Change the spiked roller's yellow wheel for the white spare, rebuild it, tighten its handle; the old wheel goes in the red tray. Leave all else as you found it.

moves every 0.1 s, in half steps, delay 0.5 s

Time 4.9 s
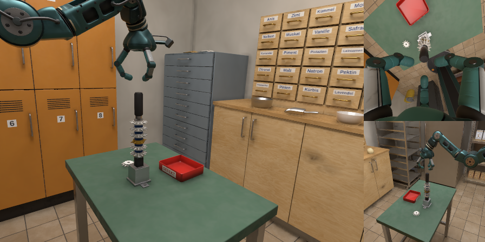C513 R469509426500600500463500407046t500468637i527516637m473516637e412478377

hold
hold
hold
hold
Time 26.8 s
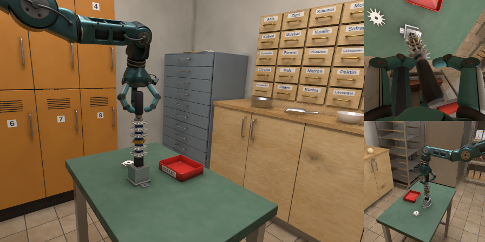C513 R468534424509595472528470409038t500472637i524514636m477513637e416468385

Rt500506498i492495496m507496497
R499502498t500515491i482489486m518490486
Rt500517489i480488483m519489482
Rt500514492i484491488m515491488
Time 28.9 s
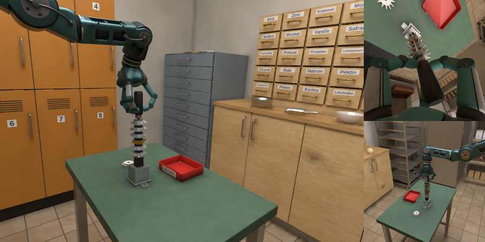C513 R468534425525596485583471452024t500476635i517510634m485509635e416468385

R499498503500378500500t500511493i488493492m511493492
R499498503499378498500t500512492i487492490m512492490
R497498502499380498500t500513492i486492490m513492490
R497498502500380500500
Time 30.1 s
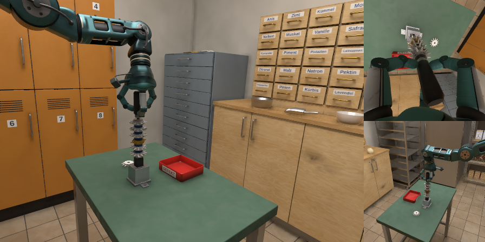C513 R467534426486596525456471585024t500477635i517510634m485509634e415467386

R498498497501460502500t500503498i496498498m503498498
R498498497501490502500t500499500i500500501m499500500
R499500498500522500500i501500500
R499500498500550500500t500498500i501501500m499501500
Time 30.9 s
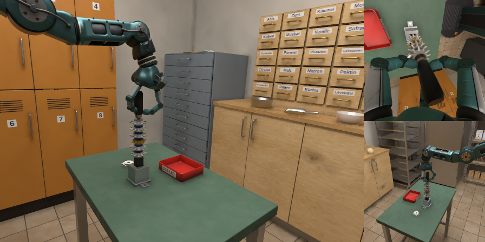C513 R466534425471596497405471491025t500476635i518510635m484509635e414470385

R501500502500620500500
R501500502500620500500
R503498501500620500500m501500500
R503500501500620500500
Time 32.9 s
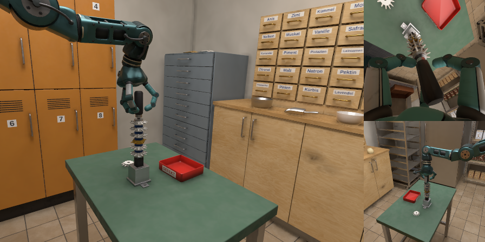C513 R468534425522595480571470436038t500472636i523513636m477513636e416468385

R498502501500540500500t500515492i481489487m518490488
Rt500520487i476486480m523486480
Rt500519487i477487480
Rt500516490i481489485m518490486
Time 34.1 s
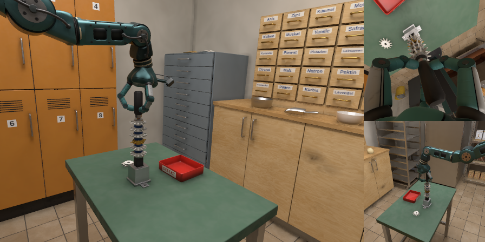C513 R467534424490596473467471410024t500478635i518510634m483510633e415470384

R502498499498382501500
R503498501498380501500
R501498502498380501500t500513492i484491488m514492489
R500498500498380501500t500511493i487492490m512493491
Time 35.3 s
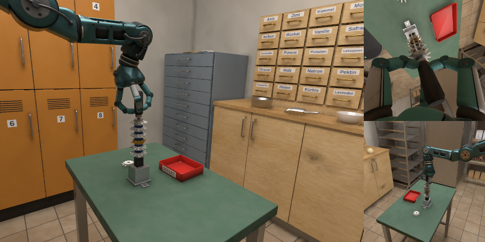C513 R468534425529596498595471491025t500478635i518510634m483510634e416467385

R497498502499380498500i483490487m516491488
R497498502500378500500
R497498502500378500500t500514491
R497498499500380500500
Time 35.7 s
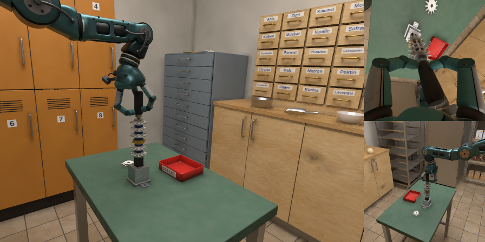C513 R468534426521596520569471566024t500478635i518510634m483510633e417466386

R497498499500380500500
R497498499501380502500t500513491i484490488m515491489
R497498499501380502500
R496498498500384500500
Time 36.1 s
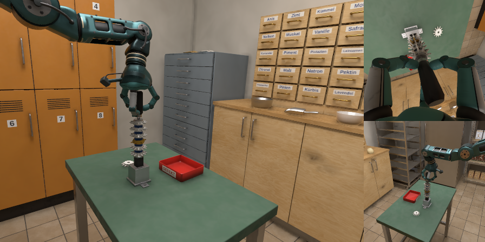C513 R468534426498596529495471596024t500478635i518510634m483510633e416467386

R496498498500404500500i485490488m514492490
R499498498501428502500t500510494i488492492m511493493
R499498498501460502500t500503498i495497498m504498498
R498498497501488502500t500499500i500500501m500500501
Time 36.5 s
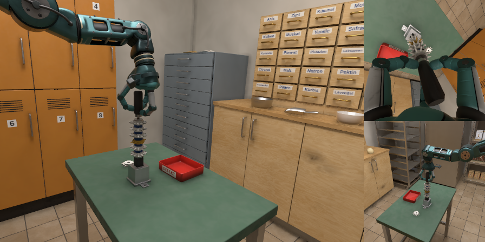C513 R467534426477596517424471559024t500478635i518510634m483510633e415468386

R496500498500522500500t500499500i501500500m499500500
R499500498500550500500t500498499i501501499m499501499
R500502500500582500500t500497500i502501499m498501499
R500500500500606500500t500496500i503502500m497502500
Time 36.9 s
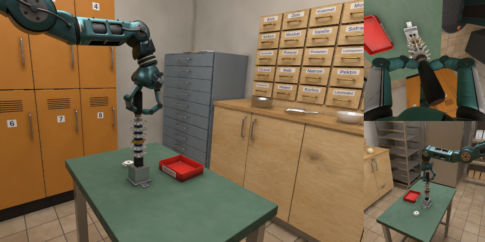C513 R466534425471596498404471497024t500478635i518510634m483510633e414470385

R501500502500618500500i502501500
R501500502500620500500
R501500502500620500500
R501498502500620500500i501501501m499500501
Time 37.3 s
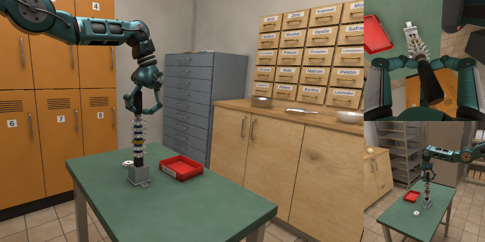C513 R466534425471596501404471506028t500477635i519511635m482511634e414470385

R503498501500622500500
R502500499500622500500t500500501i502501501m499501501
R502500499500620500500m498501501
R502500499500620500500i501501501
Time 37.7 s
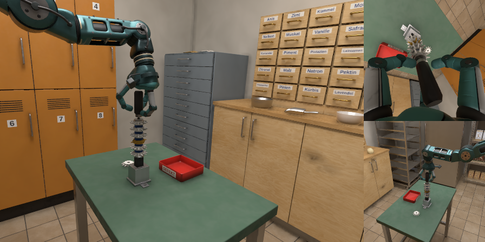C513 R467534426481596522438471573034t500473635i521512635m479512634e415468386

R502500499500620500500m499501501
R502500499500620500500
R503498498500620500500
R502498496500620500500
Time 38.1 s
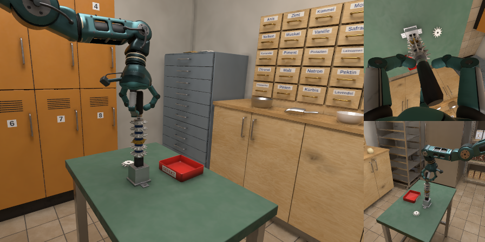C513 R467534426505596529515471594035t500473635i522513635m478513635e416467386

R502500496500622500500
R501500497502622499500
R501500497502622499500
R498500497500620500500
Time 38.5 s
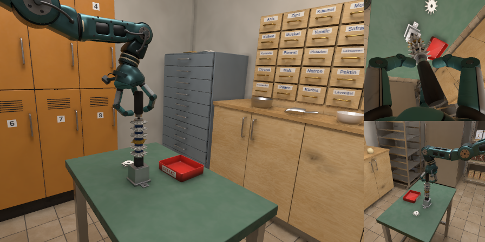C513 R468534426525596515581471551038t500473636i523513636m477513636e416466386

R498500497500620500500
R499500498500620500500
R499502498502620499500
R500500500502616499500t500503500i498499500m502499500
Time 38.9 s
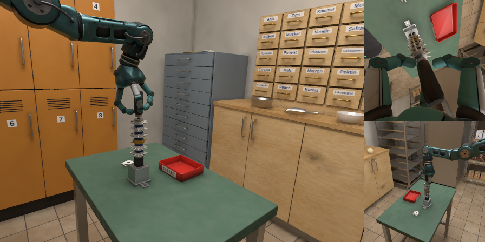C513 R469534425528596491591470471038t500473636i523513636m477514636e416466385

R497500499502596499500t500503499i497498499m503498499
R498498501500570500500t500509496i489494494m511494494
R497500499500540500500t500514492i481489487m518489487
Rt500520487i476486479m524486479
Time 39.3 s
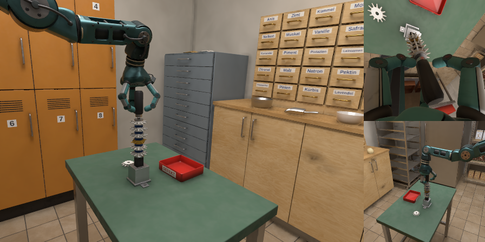C513 R468534424511595472538470412038t500473636i523513636m477514636e416468385

R499500498499502498500t500518488i479488482m520488483
Rt500514492i484490488m516491489
R499500498498500501500t500513492i485491489m514492490
Ri484491488m515491489
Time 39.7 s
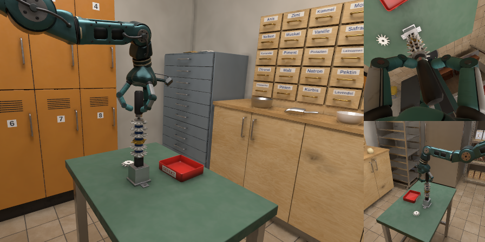C513 R467534424491596472473471408029t500476635i519511635m480511635e415470384

Rt500514490i483490486m517490487
R499500498498496501500t500513492i484491488m515491489
R499500498498476501500t500510494i488493492m511493493
R498500497498450501500i487492491m512493492
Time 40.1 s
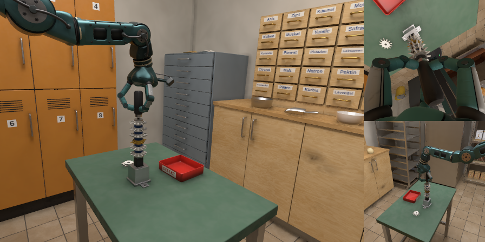C513 R467534424491596473466471410024t500478635i517510634m483510633e414471384

R498500497497418499500t500512492i486491489m514492490
R499500498497394499500t500514491i484490487m516491488
R500500500498382501500i483490486
R502500499498380501500m516490488
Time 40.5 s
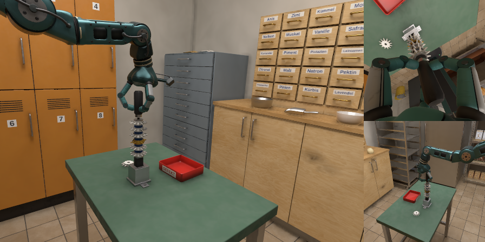C513 R467534424490596473467471410024t500478635i517510634m483510633e415470384

R502500499498380501500t500512493i485491489m514491490
R502500499498380501500t500511494i488492491m512493492
R502500499497378499500t500512492i486491489m514491490
R503500501497378499500t500511494i488492491m512493492
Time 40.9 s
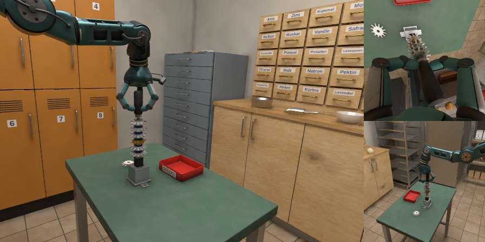C513 R468534424506596471517471406024t500478634i517510634m483510633e415470384

R501500502497380499500t500512492i486491489m514491490
R501500502497380499500t500510494i488492491m512493492
R501500502499380498500t500509495i490493493m510494494
R499500503500380500500
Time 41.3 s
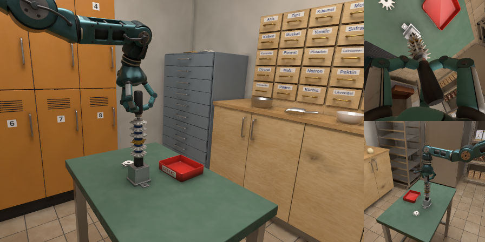C513 R468534425525596486583471452024t500478635i517510634m483510633e416468385

R499500503500380500500
R499500503499380498500t500510494i489493492m511493493
R499500503499378498500t500511493i487492490m513492491
R498500504499378498500t500513491i485491488m514491489
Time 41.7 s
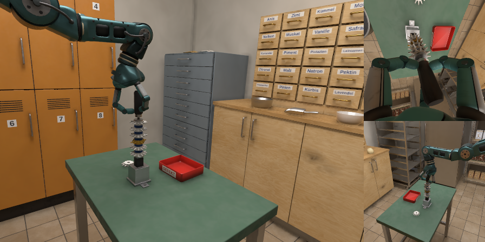C513 R468534425528596510590471532024t500478635i517510634m483510634e416467385

R497500502500378500500i484490487m515490488
R497500502500380500500i485490488m515490489
R497500499500380500500t500512492i486491489m513491490
R497500499500380500500t500509494i491493493m509494494
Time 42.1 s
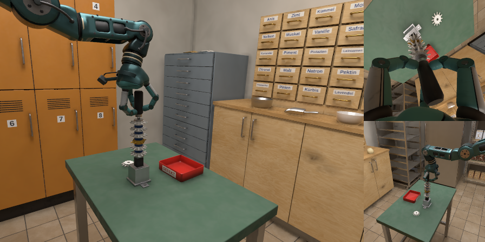C513 R468534426511596527536471589024t500478635i517510634m483510634e416466386

R497500499501380502500t500510494i489492492m511493493
R499500498501382502500t500512492i487491489m513491491
R499500498500402500500t500514491i484490487m515490489
R499500498500430500500t500511493i488492491m512492492
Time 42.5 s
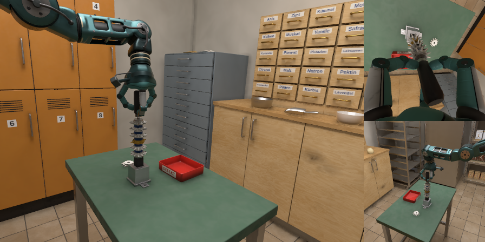C513 R467534426486596525456471585024t500478635i517510634m483510633e415467386

R497500499501462502500t500504498i495497497m504497498
R498500497501488502500t500499500i500500501m500500501
R498500497501516494500t500498500i501501500m499501500
R499500498500540488500t500498500i501501500m499501500
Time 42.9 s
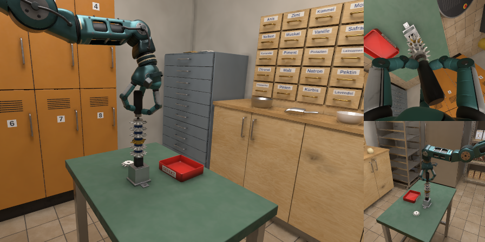C513 R466534426471596506407471522024t500478635i517510634m483510634e415469385

R498498501498564482500t500497500i502501500m498501500
R499496503495582477500t500496500i503502500m497502500
R499498503491592475500
R501496502487592475500t500502502i500500502m500500502
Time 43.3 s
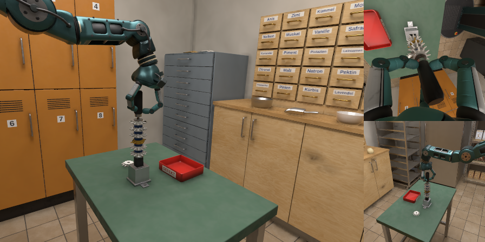C513 R466533425471596497405471491025t500478635i517510635m483510634e414470385

R501496502486576481500t500506500i496497499m504498500
R501498502490556488500t500503501i500500501m500500502
R501500502494532494500t500505501i496498501m503498501
R502498499t500502499i497498499m503498499
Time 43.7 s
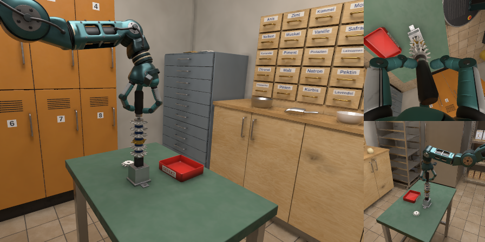C513 R466533425483598505406483531031t500474635i519511635m480511634e409475385

Rt500509495i488493492m513493492
R499500498t500510493i487493490m514492490
Ri487493491m514492490
Rt500511493i486492490m516491489
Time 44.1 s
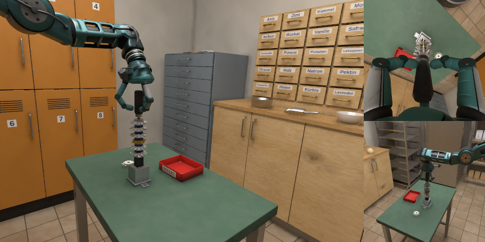C513 R467533426499600501435499576027t500477636i518511635m481511635e409468392

Ri485491489m516491488
Ri486492490m515491489
R501496502t500510494i487492491m514492490
Rt500509494i488493491m513492490
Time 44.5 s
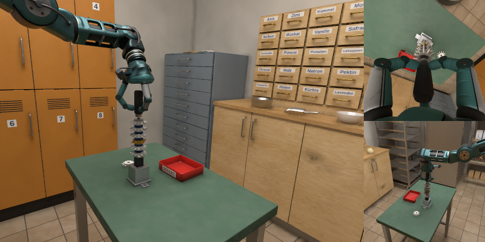C513 R467533425500600500439500579022t500480635i516509635m483510635e410465393

Ri489493492m513493491
Rt500508495i489494493m512493492
Ri490494493m511493492
Rt500507495
R500496500500490500500i491494493m511494492
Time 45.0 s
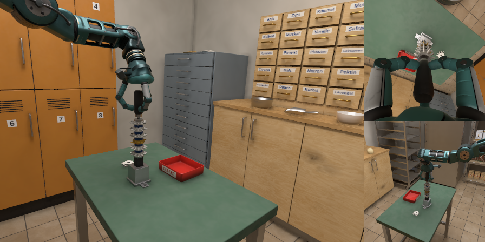C513 R467533426500600500439500579022t500480635i516509635m483510635e410465393

R500496500500472500500t500507496i491495494
R499498498500446500500
R499498498500422500500m510494493
R498498497500408500500
R499496498500402500500t500507495i491494493m511493492
R501496497500402500500t500508494i489493492m512492490
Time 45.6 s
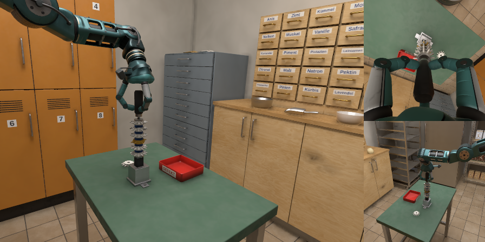C513 R467533426500600500437500578022t500480635i516509635m483510636e410465393

R501496497502402499500t500510494i487492491m514491489
R501498497502412499500t500510493i487492490
R500500496500430500500t500511493i486491489m516491488
R501498497500456500500
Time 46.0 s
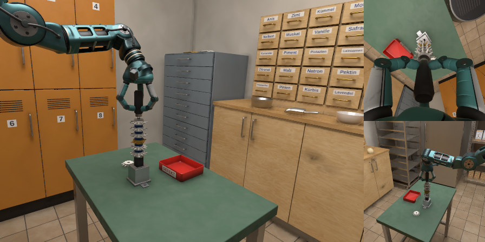C513 R467533426499600500408499538022t500480635i516509635m483510636e404479386

R500494500500480500500
R500490500t500509494i488492491m514492489
R500482500t500507496i491494494m510493492
R500474500
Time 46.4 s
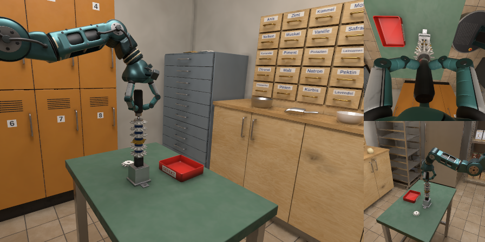C513 R467532426500600500404500472022t500480635i516509635m483510635e401487378

R499470498i490494493m511493491
R500474500t500509495i488493492m513492490
R500480500t500510493i487492490m515491488
R500488500t500511493i486491489m516490487
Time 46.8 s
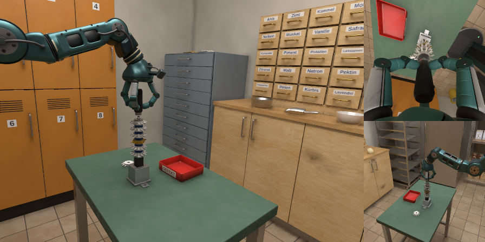C513 R467531425500600500412500453022t500480635i516509635m483510635e402488376

Ri486491489
hold
hold
hold
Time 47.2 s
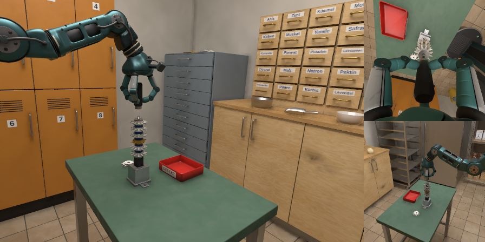C513 R467526425500600500412500453022t500480635i516509635m483510635e402487377

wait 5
R500500500
hold
hold
R500500500
hold
B501500500
B507500502
B520500507
B534501515
B547501524
